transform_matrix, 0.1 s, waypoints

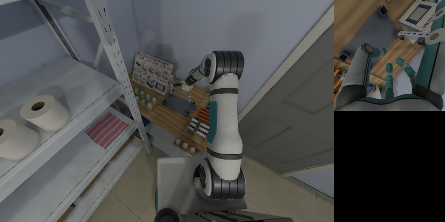R 735 22 193, 36 24 -90, 73 -68 10, 34, tips 0 -25 146, 113 -36 129, 15 20 146, -15 21 146, -111 -36 130. Base. Camera 15 183 952, 57 -4 -82, -6 -100 0
matrix: 0.588 0.726 0.357 0.735 0.692 -0.680 0.243 0.022 0.419 0.104 -0.902 0.193; gripper: 0.034; thumb: 0.000 -0.025 0.146; index: 0.113 -0.036 0.129; middle: 0.015 0.020 0.146; ring: -0.015 0.021 0.146; little: -0.111 -0.036 0.130
base: 0.000 0.000 0.000

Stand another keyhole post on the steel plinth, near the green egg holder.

matrix: 0.631 0.708 0.316 0.653 0.711 -0.691 0.128 -0.009 0.309 0.144 -0.940 0.169; gripper: 0.026; thumb: 0.000 -0.025 0.147; index: 0.112 -0.036 0.129; middle: 0.015 0.021 0.147; little: -0.113 -0.036 0.129
base: 0.000 -0.001 0.000
